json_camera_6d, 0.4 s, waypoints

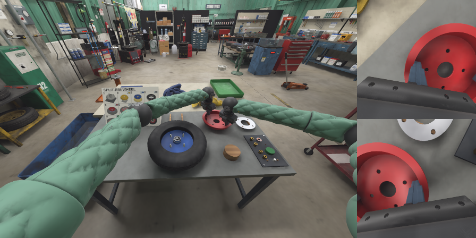R 355 43 877, 21 64 74, 60 51 -61, 0. L 248 -46 986, 22 65 73, 60 50 -63, 0. Base. Camera 1425, 0 -77 -64
{"right": {"position": [0.355, 0.043, 0.877], "rotation": [0.770, -0.572, 0.283, 0.604, 0.511, -0.612], "gripper": 0.000}, "left": {"position": [0.248, -0.046, 0.986], "rotation": [0.769, -0.572, 0.285, 0.602, 0.497, -0.625], "gripper": 0.000}, "base": [0.000, 0.000, 0.000]}

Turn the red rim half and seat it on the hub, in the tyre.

{"right": {"position": [0.338, 0.006, 0.828], "rotation": [0.681, -0.636, 0.364, 0.709, 0.447, -0.546], "gripper": 0.001}, "left": {"position": [0.207, -0.077, 0.927], "rotation": [0.679, -0.637, 0.365, 0.710, 0.445, -0.545], "gripper": 0.000}, "base": [0.000, 0.000, 0.000]}
